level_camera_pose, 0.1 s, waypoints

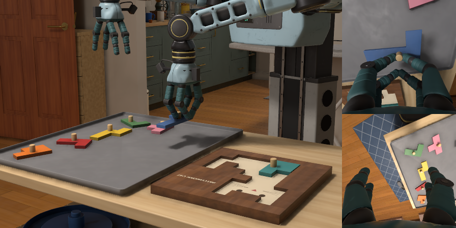R -182 159 1555, -1 100 0, 59 1 -81, 112, tips 19 -66 131, 19 66 131, -19 66 131, -19 -66 131. L 31 303 1298, 0 100 0, 69 0 73, 7, tips 19 12 130, 19 -11 131, -19 -5 128, -19 5 128. Base. Camera 1188, 0 23 97, 100 1 0
R455540639499600500559501419112t500500500i500500500m500500500r500500500 L508576575500600500569500573007t500500500i500500500m500500500r500500500 B500500500

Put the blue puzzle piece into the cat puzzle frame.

R454540639499600501559501419112 L510575570499600500549501587000t500476487i500533479m500524483r500476483
